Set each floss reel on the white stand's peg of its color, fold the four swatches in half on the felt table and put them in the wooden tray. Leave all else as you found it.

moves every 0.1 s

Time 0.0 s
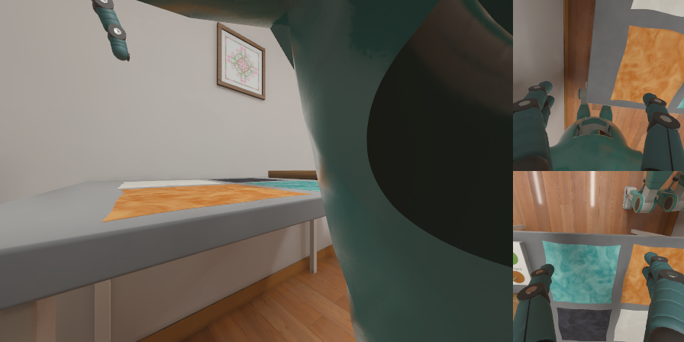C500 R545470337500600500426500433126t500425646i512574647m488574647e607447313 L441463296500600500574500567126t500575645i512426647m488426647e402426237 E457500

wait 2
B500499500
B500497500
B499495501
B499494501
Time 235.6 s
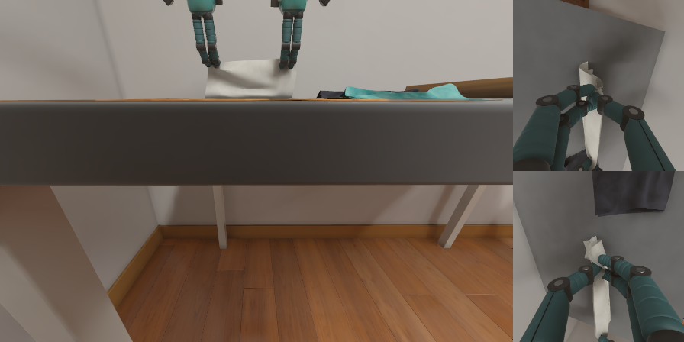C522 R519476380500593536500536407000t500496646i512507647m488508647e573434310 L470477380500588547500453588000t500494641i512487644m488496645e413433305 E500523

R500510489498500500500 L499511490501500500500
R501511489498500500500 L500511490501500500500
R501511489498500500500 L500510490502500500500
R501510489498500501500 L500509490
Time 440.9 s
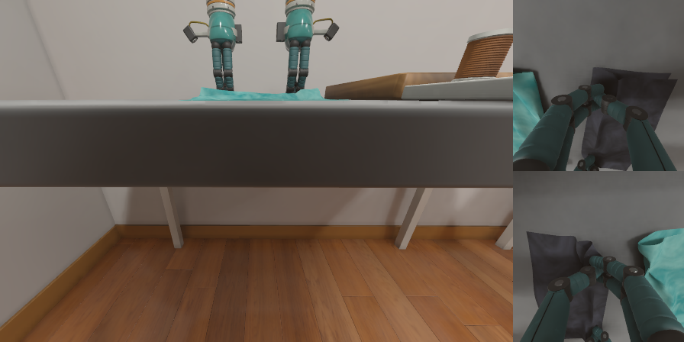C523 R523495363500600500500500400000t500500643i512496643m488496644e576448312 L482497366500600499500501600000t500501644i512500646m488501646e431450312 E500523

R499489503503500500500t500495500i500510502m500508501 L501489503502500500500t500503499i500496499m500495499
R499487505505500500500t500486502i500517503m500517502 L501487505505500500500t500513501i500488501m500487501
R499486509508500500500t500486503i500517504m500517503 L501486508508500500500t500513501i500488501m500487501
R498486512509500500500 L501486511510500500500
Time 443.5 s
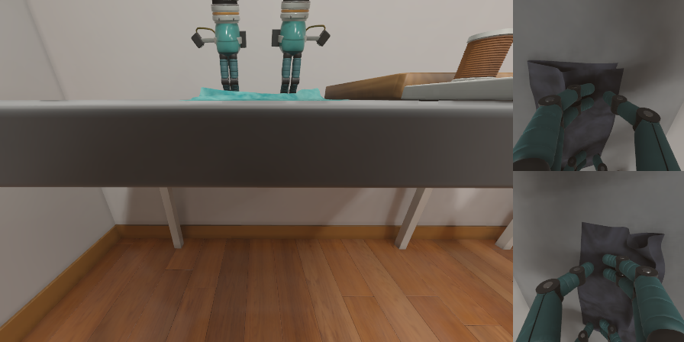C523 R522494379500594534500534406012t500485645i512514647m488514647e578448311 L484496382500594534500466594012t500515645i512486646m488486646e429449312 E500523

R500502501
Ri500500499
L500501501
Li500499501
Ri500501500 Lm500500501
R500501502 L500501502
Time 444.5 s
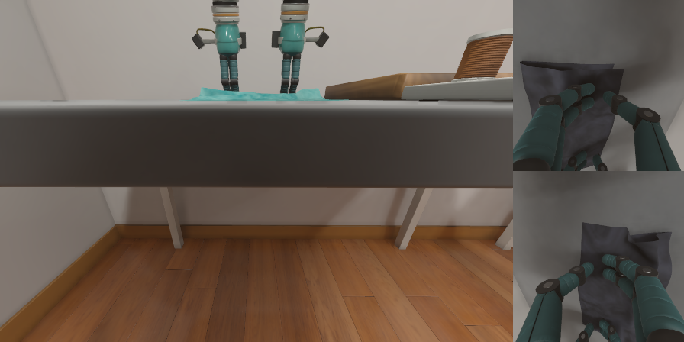C523 R522494381500594534500534406012t500484645i512513647m488514646e576448312 L483496384500594534500466594012t500515645i512486647m488487647e430450312 E500523

R500500507i500501500 L501501506
R500500507 L501500506
R500500506 L500500505i500499501
R499500506 L500501505
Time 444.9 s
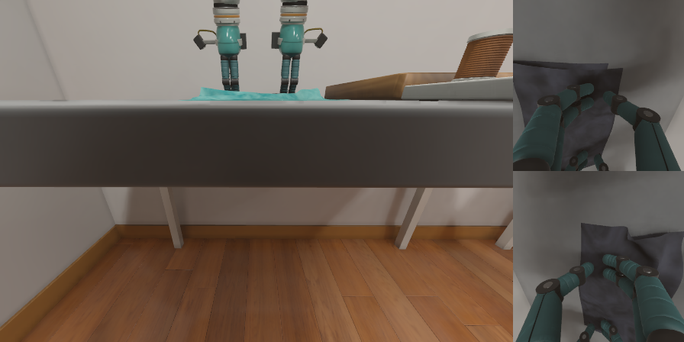C523 R522494384500594534500534406013t500484645i512514647m488514647e574449312 L483496386500594534500466594013t500515645i512485646m488486647e432450313 E500523

R499500506 L500501506
R500500507 L500500506
R500500507 L500500506
R500501507 L500501506
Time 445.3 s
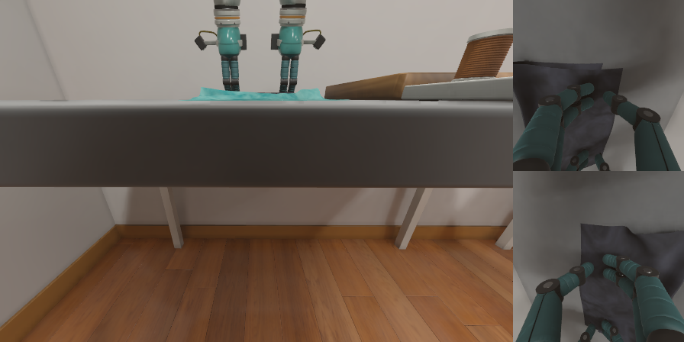C523 R522494387500594534500534406013t500484645i512514647m488514647e572449313 L483496388500594534500466594012t500515645i512485647m488486647e435450313 E500523

R500501506 L501501505
R500501505 L501501504i500500501
Li500501500
hold
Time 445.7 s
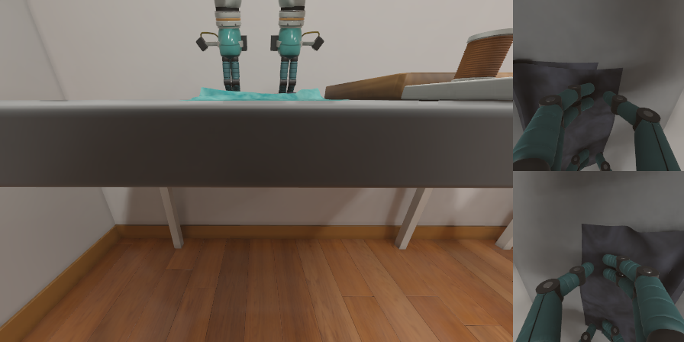C523 R522494389500594534500534406013t500484645i512514647m488514647e570449313 L484496390500594534500466594012t500515645i512486647m488486647e436450313 E500523

hold
R500498500t500491500i500509500m500511500 L499498500t500508500i500490500m500492500
R500495499t500489501i500511500m500515500 L499494500t500511500i500485500m500489500
R500490498t500491500m500512500 L500490498i500487500
R500487496t500496500m500504500 L500488496i500495500
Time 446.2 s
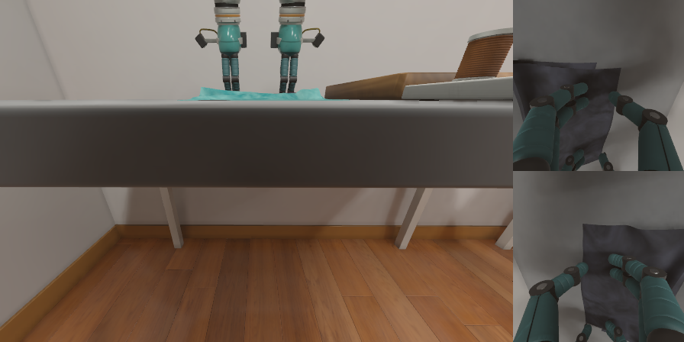C523 R522492388500594534500534406033t500475646i512523647m488526647e570448313 L483494389500594534500466594032t500524645i512475647m488477647e436449313 E500523

R500486492498500500500m500499500 L500487492498500500500
R501488488495500500500 L499487489496500499500i500502500
R501491485494500500500 L499490486494500499500
R501493483493500500500 L499493483492500500500
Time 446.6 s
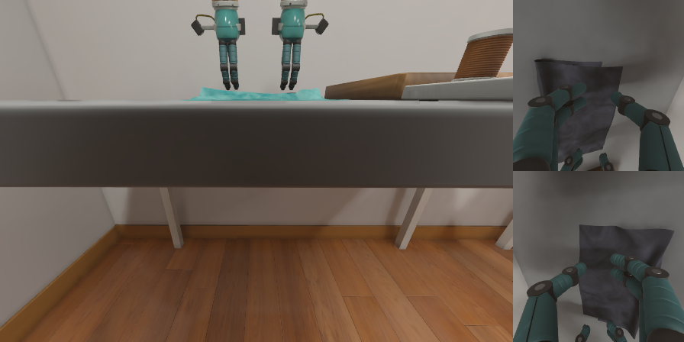C523 R522487383500596529500529404034t500474645i512525647m488525647e571445312 L483489385500596529500471596034t500526645i512475647m488475647e435446312 E500523

R501494482492500500500 L499495482492500500500
R501495482492500500500 L499495482492500500500
R501496482492500500500 L498496483492500500500
R501497482492500500500 L499496483492500500500
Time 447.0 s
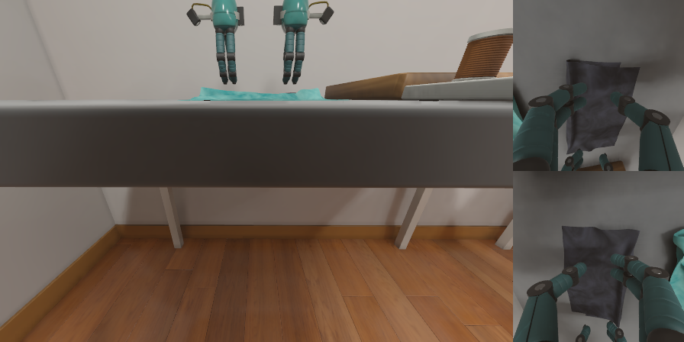C523 R522485375500598518500518402034t500474645i512525647m488525647e572444312 L483487377501598517500483598034t500526645i512475647m488475647e434445312 E500523

R501498483492500500500 L499498483492500500500
R500500483493500500500 L499500483493501500500
R500501486494500500500 L499502486494501500500
R500502489495500500500 L500502490495500500500
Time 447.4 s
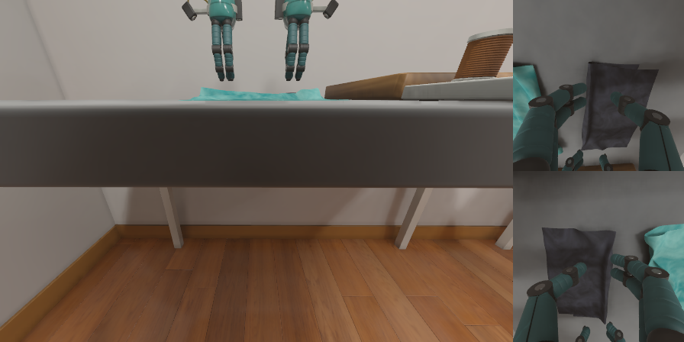C523 R522484368500600508500508400034t500474645i512525647m488525647e573444311 L482486370501600507500493600034t500526645i512475647m488475647e433445312 E500523

R500502493496500500500 L500502493
R500502496 L500501496498500500500
R500501498 L500500498
hold
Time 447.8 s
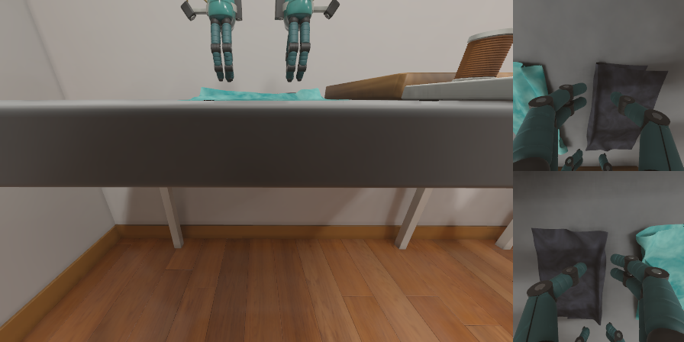C523 R523485366500600504500504400034t500474645i512525647m488525647e573444311 L482487367501600504500496600034t500526645i512475647m488475647e432445312 E500523

hold
hold
R499503500499501500500 L500503501
R498506500 L500506501499500501500
R497509501498500500500 L500509502498500501500
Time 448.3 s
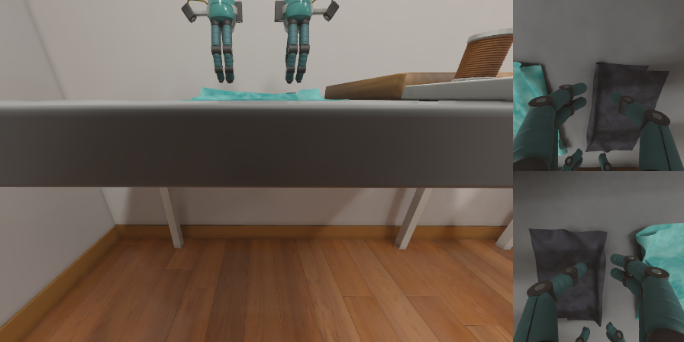C523 R522486366500600503500503400034t500474645i512525647m488525647e573445312 L482488368500600503500497600034t500526645i512475647m488475647e433446312 E500523

R497510501498500500500 L500511502498501500500
R498512501498501500500 L500513502
R499513501498501500500 L500513501498501500500
R499512500 L501512501
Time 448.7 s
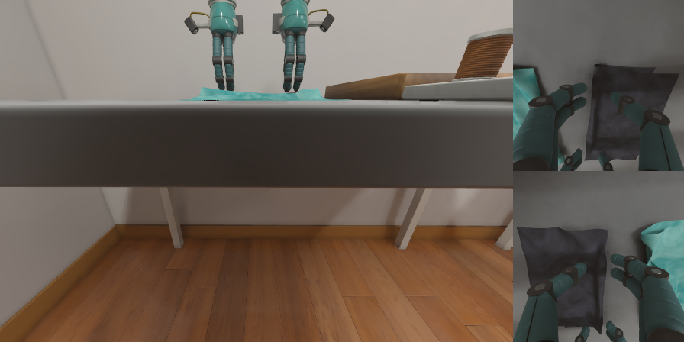C523 R521491366500600500499500400034t500474645i512525647m488525647e571447313 L482493368500600501501499600034t500526645i512475647m488475647e434448313 E500523

R500510500499500500500 L501511501498500500500
R500508500499501500500 L500508500
R500505500 L500505500
R500502500
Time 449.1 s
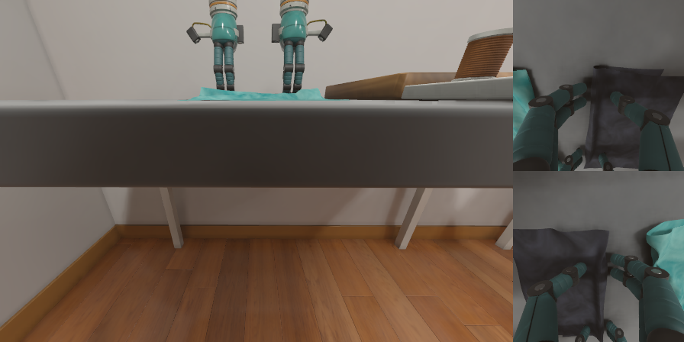C523 R521495366500600499498499400034t500474645i512525647m488525647e571449313 L483497368500600499501501600034t500526645i512475647m488475647e435450313 E500523

hold
L500500500
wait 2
R500501500 L500501500
R500502500 L500502500
R500503500 L500502500
R500503500 L500503500
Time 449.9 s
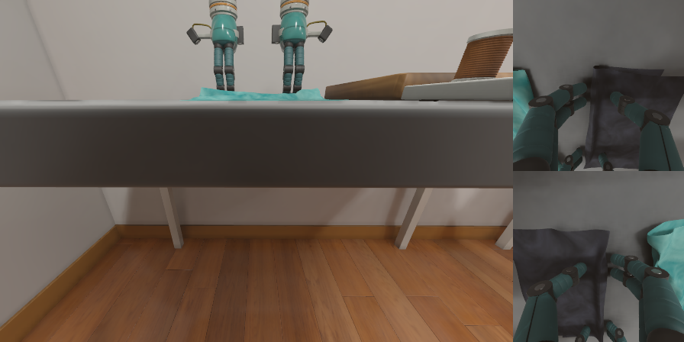C523 R521495366500600499498499400034t500474645i512525647m488525647e571449313 L483497368500600499501501600034t500526645i512475647m488475647e434450313 E500523

hold
hold
Lt500501501
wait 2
Rt500504500i500495500m500495500 Lt500495500i500506500m500505500
R500503499 L500503499
R500503498t500504500i500495500m500495500 L500502498t500495500i500506500m500505500
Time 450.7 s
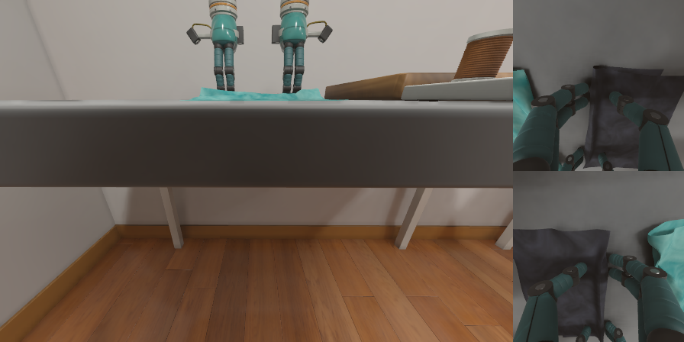C523 R521495366500600500498500400030t500475645i512522647m488522647e572449313 L483497368500600500501500600028t500524646i512479647m488478647e434450313 E500523

R500502497t500499500i500495500m500495500 L500502497t500495500i500506500m500505500
R500503497i500495500m500495500 L499502497t500495500i500506500m500505500
R500503497i500495500m500495500 L499502497t500495500i500506500m500505500
R500502497i500495500m500495500 Lt500495500i500506500m500505500
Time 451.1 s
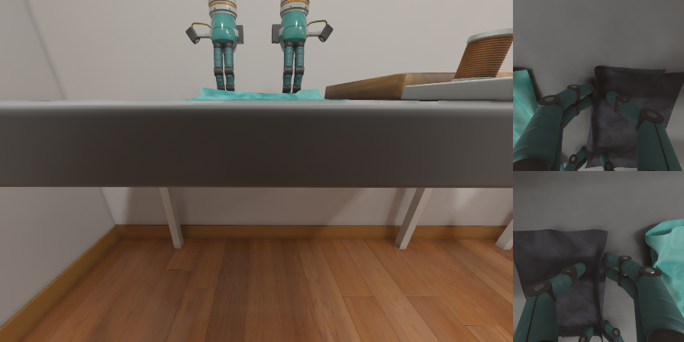C523 R521495365500600500498500400027t500472646i512516647m488516647e572449313 L483497367500600499501501600017t500519646i512486647m488484647e433450313 E500523

R500502497t500501500i500495500m500495500 L500503498t500495500i500506500m500505500
R500503497t500501500i500495500m500495500 L500503497t500494500i500506500m500505500
R500503497i500495500m500495500 L500503497t500494500i500506500m500505500
R500503497t500501500i500495500m500494500 L500502497t500494500i500507500m500505500
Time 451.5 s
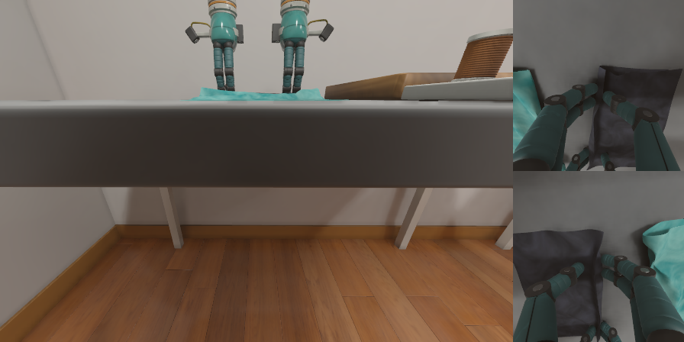C523 R521495364500600500498500400024t500470646i512511647m488511647e573449313 L483497367500600500501500600007t500514646i512491648m488489647e432450313 E500523

R500503497i500495500m500494500 L500503497t500494500i500507499m500505500
R500503497i500495500m500494500 Lt500494500i500507499m500506500
Rt500502500i500494500m500494500 Lt500498499m500506500
Rt500502499i500494499m500494499 L499503499i500504498m500507499
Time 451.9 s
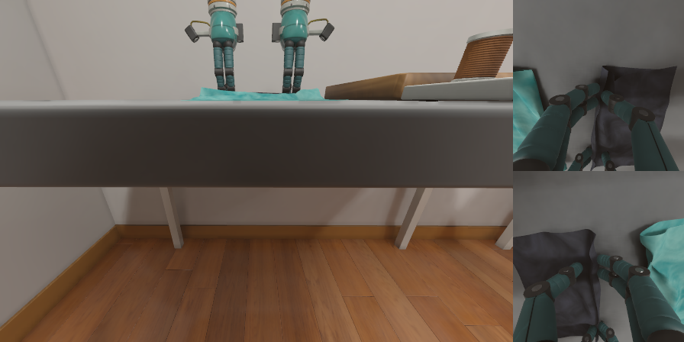C523 R521495364500600500498500400020t500468646i512505647m488504647e574449313 L483497366501600500501500600002t500513647i512494649m488494648e432450313 E500523

Rt500506498i500497498m500496498 Lt500491496i500508496m500505497
Rt500515496i500492495m500492495 Lt500482493i500514494m500510495
Rt500523493i500487493m500487493 Lt500476489i500518491m500515492
Rt500522493i500487494m500487493 L500502500t500476488i500519490m500515492
